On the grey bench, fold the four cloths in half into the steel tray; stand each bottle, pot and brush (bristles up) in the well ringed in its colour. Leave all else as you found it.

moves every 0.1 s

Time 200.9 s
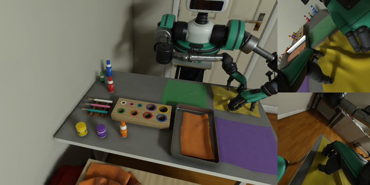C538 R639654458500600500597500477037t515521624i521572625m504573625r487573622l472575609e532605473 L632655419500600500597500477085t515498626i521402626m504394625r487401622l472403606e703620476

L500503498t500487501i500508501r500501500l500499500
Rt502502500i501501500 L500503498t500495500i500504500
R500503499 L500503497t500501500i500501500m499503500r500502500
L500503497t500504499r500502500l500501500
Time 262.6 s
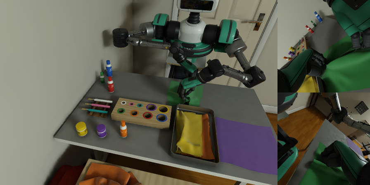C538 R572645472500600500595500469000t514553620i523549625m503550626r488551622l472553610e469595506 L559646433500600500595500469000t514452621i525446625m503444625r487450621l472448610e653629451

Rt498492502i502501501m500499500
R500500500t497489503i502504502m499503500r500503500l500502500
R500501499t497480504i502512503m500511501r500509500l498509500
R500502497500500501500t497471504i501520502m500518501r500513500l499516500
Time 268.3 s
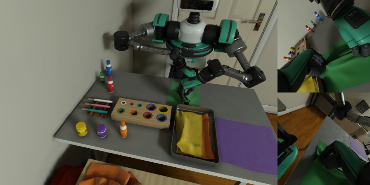C538 R572654470500600500595500469000t515543622i521557625m504555625r488552622l472554609e470599505 L559646433500600500595500469000t512452621i521445626m504443626r487451621l472449610e653629451

Rt500495502i500501500
hold
Rt500494502r500499500
hold
Rt500488503i500507502m500508502r499507502l498506502
Rt500469505i500525504m500521504r498529504l496523503
Rt500455503i500540502m500541502r499542502l499538499
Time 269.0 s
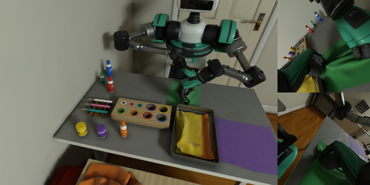C538 R572653469500600500595500469018t515533625i521567627m504566627r486569625l469569612e470599505 L559646433500600500595500469000t512452621i521445626m504443626r487451621l472449610e653629451

R499503501t500451500i500538500m500543499r501541498l501535495
Rt501455494i501539494m500538496r503530495
Rt500482496i501525492m501529495r503523493l503509496
Rt500497499i501517493m501521495r502515495l501508496
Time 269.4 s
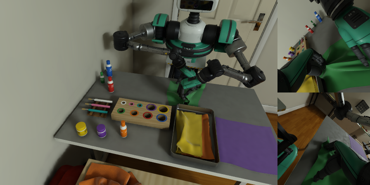C538 R571654469500600500595500469096t515486622i521609623m503607624r489610620l472598606e470600505 L559646433500600500595500469000t512452621i521445626m504443626r487451621l472449610e653629451

Rt500504501m501514496r501507497l501506497
Rt500503501i500496502m502507498r500501500
R501501501i500492503m502502500r499495502
R501502500i500493503m501495502r499492503
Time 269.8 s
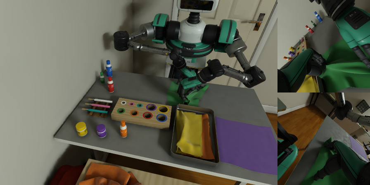C538 R572654470500600500595500469096t515489624i521607624m505615622r488611619l472603603e470600505 L559646433500600500595500469000t512452621i520445626m504443626r487451621l472449610e653629451

R502502500m500493503r499492503
R502503500i500496501m499492503
Rm499493502
R501502500t500502501i500497501m499492502
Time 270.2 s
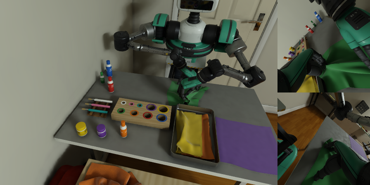C538 R573654469500600500595499469096t515488623i521604624m505610624r488604622l472603603e471600504 L559646433500600500595500469000t512452621i520445626m504443626r487451621l472449610e653629451

R501502500m499492502
R501503500t500503501i500494502m499495502r500497500l500498501
R501503500t500508502i500493501m500495501r500493500l500495503
Rt500511503i500492501m500495501
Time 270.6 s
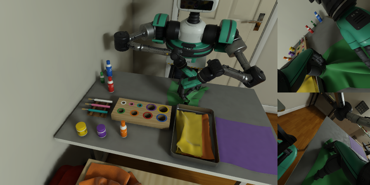C538 R574654469501600499595499469096t515491624i521600626m504607625r488599622l472599605e471600504 L559646433500600500595500469000t512452621i520445626m504443626r487451621l472449610e653629451

R501503500t500509502m500495501
R501502500t500505502i500496501r500497500l500498501
Rt501502500i500498500
Rt501500500l500498501
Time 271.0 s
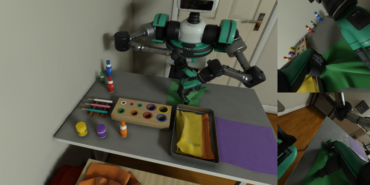C538 R574654469500600500595500469091t515495625i521597626m504605625r488596622l472597606e472600503 L559646433500600500595500469000t512452621i520445626m504443626r487451621l472449610e653629451

R501503501
R501502500r500499500
R501502500t501500500m500497500
R501502500t501500500
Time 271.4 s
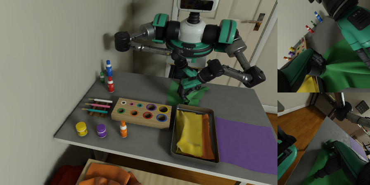C538 R574654469500600500595500469091t515494625i521596626m504603625r488595622l472596607e472600503 L559646433500600500595500469000t512452621i520445626m504443626r487451621l472449610e653629451

R502503501
Rr500499500l500499500
R501502501
R502502500i501500500
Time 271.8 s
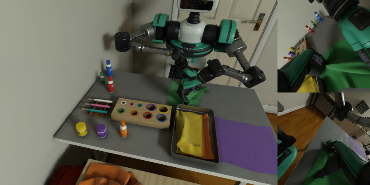C538 R575654469500600500595500469091t515493624i520595626m504602625r488594622l472594607e472600502 L559646433500600500595500469000t512452621i520445626m504443626r487451621l472449610e653629451

hold
R502502500r500499500
R502502501m500499500
R502502501
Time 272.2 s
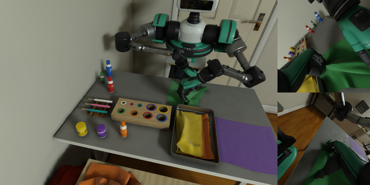C538 R575654469500600500595500469089t515493624i521594626m504600625r488593622l472595607e473600502 L559646433500600500595500469000t512452621i520445626m504443626r487451621l472449610e653629451

R502502501l500499501
R502502500t500501500
R503502500
Rr499499500
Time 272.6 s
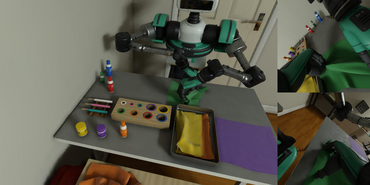C538 R576654469500600500595500469087t515493624i521592626m504599625r488593622l472594608e473600501 L559646433500600500595500469000t512452621i520445626m504443626r487451621l472449610e653629451

Rt500502500i500502499
Rm500501500r500499500
R502502501i500501499r500499500l500499500
Rt500502500m500500501r500498500
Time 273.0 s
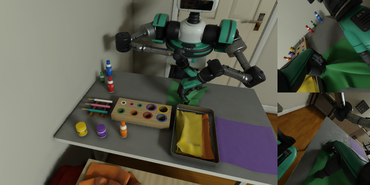C538 R577654469500600500595500469086t515495624i521593625m503598625r487592622l472592608e473600501 L559646433500600500595500469000t512452621i520445626m504443626r487451621l472449610e653629451

R501502500i500499500r500498500l500499501
Rt500502500i500498500m501500500r500498500l500499501
Rt500502500m501499500r500498500
R500500500500500500500t500503500i500498500l500498501
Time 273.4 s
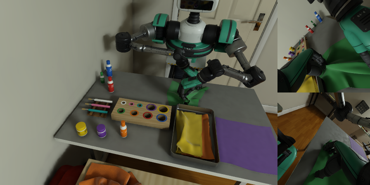C538 R577654469500600500595500469082t515497624i521592625m504597625r487589622l472591609e473600501 L559646433500600500595500469000t512452621i520445626m504443626r487451621l472449610e653629451

Rt500514502i500492501m501495501r500498500
R500501501500500501500t501529500i500484500m500491500l500498500
R500500501501501501500t502543495i500478499m500487500r500498500
R500499500t503541492i500480497m500488499r500497500l500498500
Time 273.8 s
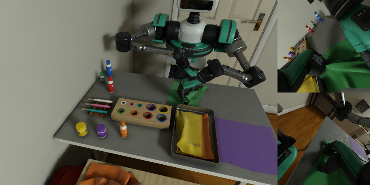C538 R576654469499600500595501468035t516529624i520572625m504586625r487587622l473586610e474600501 L559646433500600500595500469000t512452621i520445626m504443626r487451621l472449610e653629451

R501497499500501500500t504536487i500478495m500482498r500492500l500495499
R501495499500502500500t501514494i500484496m500483498r500487500l500490499
R500494500500502500500t499497501i500493499m500488499r500484500l500486499
R500494499500502500500t498488506i500499502m500495501r500483500l499485499
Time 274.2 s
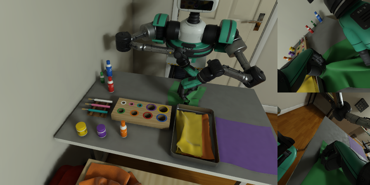C538 R577652469499600500594501466002t517546618i521558622m504568623r487572622l473573610e474599501 L559646433500600500595500469000t512452621i520445626m504443626r487451621l472449610e653629451

R499496499500502500500t498487506i500501502r500487500l500488500
R499497498500502500500t499490504r500492500l500492500
R499499497500502500500t499485503i500512502m500503501r500506500l500507500
R499499497500502500500t499482502i500517501m500509501r500510500l500511500
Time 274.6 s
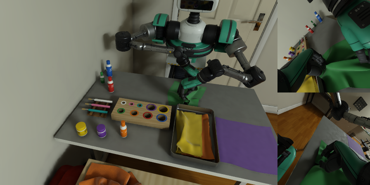C538 R576651468500600500593501464023t515529623i521565625m504569625r487566622l472568610e473599501 L559646433500600500595500469000t512452621i520445626m504443626r487451621l472449610e653629451

R500500498500502500500t500480502i500520501m500514501r500515500l500516500
Ri500513500r500512500l500513500
Rt500492500r500510500
hold
